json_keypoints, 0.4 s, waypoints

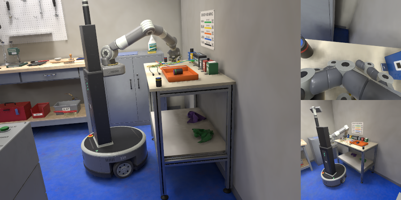R 761 152 878, 43 54 -73, 89 -38 24, 15, tips 0 -17 167, 30 -53 61, 0 22 178, -30 -54 60. Base. Camera -406 -2128 1274, 33 89 -30, 93 -37 -8
{"arm": {"points": [710.2, 87.4, 964.9, 745.7, 158.9, 873.6, 777.2, 145.4, 882.1], "thumb": [0.0, -16.6, 167.0], "index": [30.3, -52.8, 61.0], "middle": [0.0, 22.0, 177.8], "ring": [-30.3, -54.0, 59.6]}, "base": [0.0, 0.0, 0.000]}

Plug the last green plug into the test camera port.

{"arm": {"points": [704.2, 55.5, 963.8, 738.1, 127.5, 871.9, 772.7, 112.7, 881.3], "thumb": [0.0, -19.3, 163.6], "index": [30.3, -52.4, 60.0], "middle": [0.0, 22.4, 177.8], "ring": [-30.3, -53.5, 58.7]}}
